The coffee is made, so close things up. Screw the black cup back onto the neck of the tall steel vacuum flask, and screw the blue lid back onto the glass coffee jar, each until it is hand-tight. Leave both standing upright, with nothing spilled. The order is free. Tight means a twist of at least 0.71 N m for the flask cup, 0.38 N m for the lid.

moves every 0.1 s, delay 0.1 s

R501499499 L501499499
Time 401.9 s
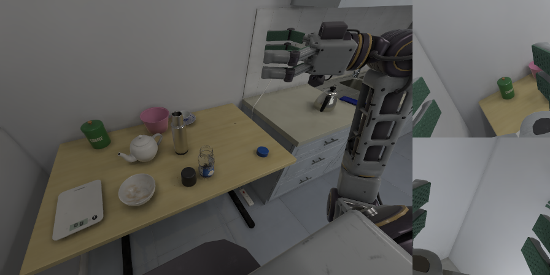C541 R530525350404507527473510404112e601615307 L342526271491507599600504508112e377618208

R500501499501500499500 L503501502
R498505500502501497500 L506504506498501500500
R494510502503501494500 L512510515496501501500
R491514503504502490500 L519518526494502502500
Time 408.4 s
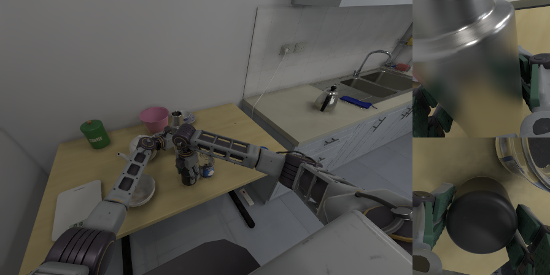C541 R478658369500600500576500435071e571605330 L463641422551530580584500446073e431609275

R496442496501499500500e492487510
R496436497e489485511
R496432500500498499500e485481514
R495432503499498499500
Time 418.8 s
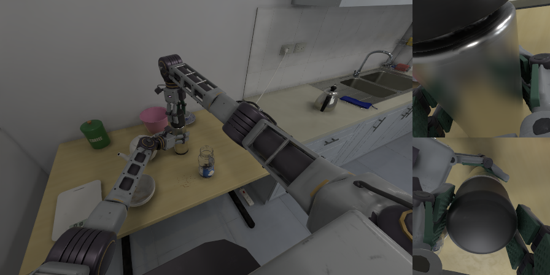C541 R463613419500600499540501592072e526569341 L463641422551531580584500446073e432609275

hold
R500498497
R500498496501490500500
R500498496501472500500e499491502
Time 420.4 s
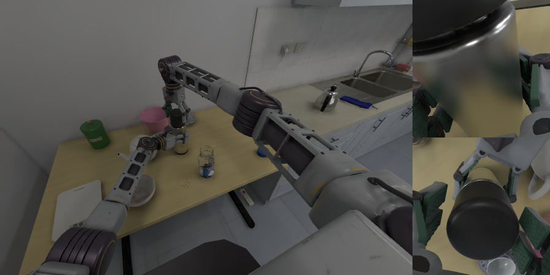C541 R463613419500600500410500544086e531561344 L463641422551531580584500446073e432609275

R500499497501500500468
hold
hold
hold
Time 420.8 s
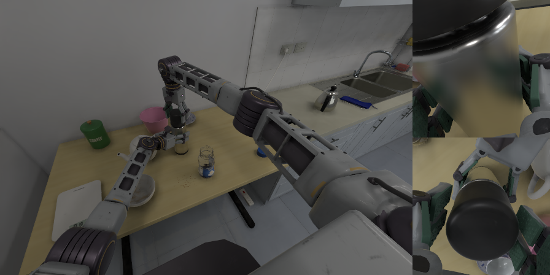C541 R463613419500600500410500544072e532561344 L464641422551531580584500446073e432609275

L499497497
hold
R501499497499506499500
R501499497499517500500
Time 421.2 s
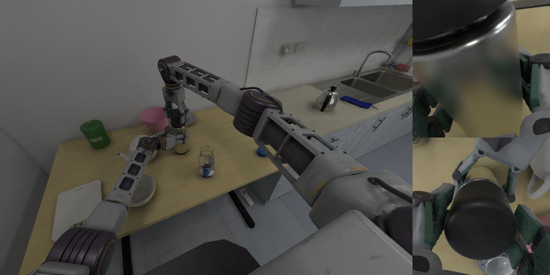C541 R463613419500600500411499545071e532561344 L464641422551531580584500446073e432609275

R501499496500528500500
R501499496500536500500
R501499497499541500500
R501498497499542500500
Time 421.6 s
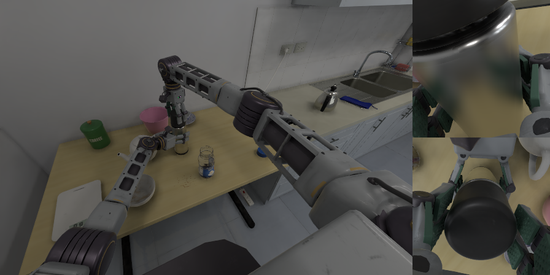C541 R463613419499600500438499578071e532561344 L464641422551531580584501446073e432609275

R501498496499542500500
R501498496499543500500
R501498496499542500500
R501498496499539500500
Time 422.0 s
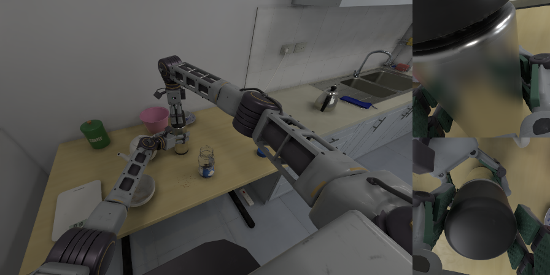C541 R463613420499600500494499600071e532561344 L464641422551531580584501446073e432609275

R501498496499533500500
R501498496499526500500
R501498496499519500500
hold
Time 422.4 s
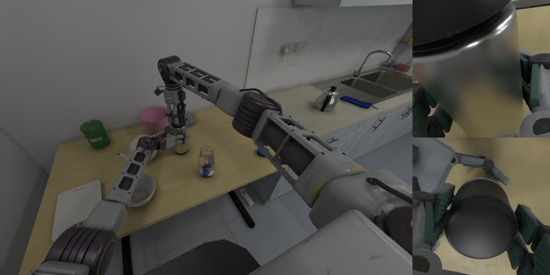C541 R463613419500600500534500594071e532562344 L464641422553531579583500444073e432608275

hold
hold
R500498497499510500500
R500498497499516500500
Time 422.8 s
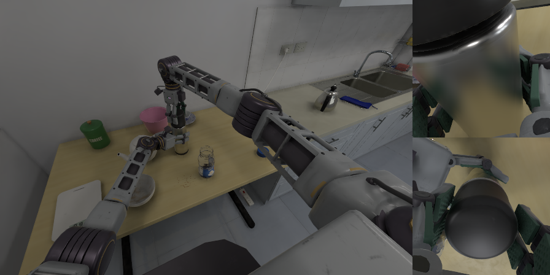C541 R463613419500600500538499592071e531562344 L464641422553531579583500444074e432608275

R500498496500517500500
R501498496500515500500
R501498496499510501500
hold
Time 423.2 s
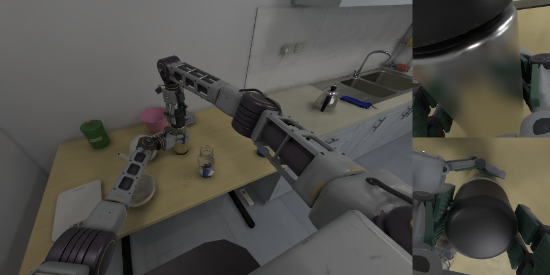C541 R463613419500600501556499583071e531562344 L464641422552531580584500445073e432608275

hold
hold
R500498497500500500500
hold
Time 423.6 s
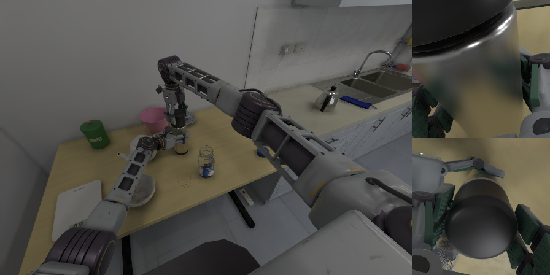C541 R463613420500600500558499582071e531562344 L464641422552531580584500445073e432609275

hold
hold
R501498497500501500514
hold
